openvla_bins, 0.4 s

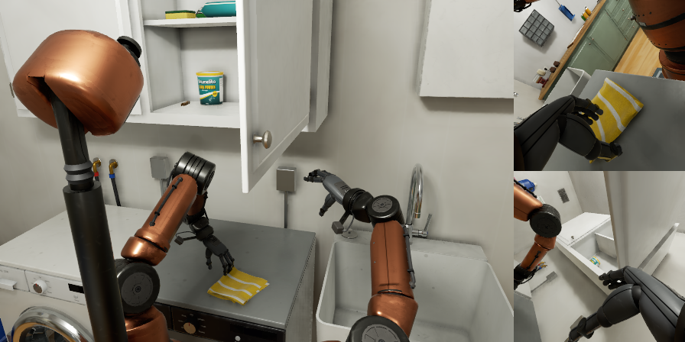R 153 63 960, -42 33 85, -34 -92 19, 81, tips 13 -11 103, 18 89 104, 3 89 106, -11 90 102. L -132 334 1243, 4 94 33, -86 -14 50, 54, tips 13 -6 105, 18 -73 105, 3 -73 105, -11 -73 102. Camera 1629, -2 -94 -33

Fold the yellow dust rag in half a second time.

128 128 128 128 128 128 255 128 128 128 128 128 128 128 128 128 128 128 128 128 132 130 128 128 128 171 128 128 128 128 128 128 128 128 128 128 128 128
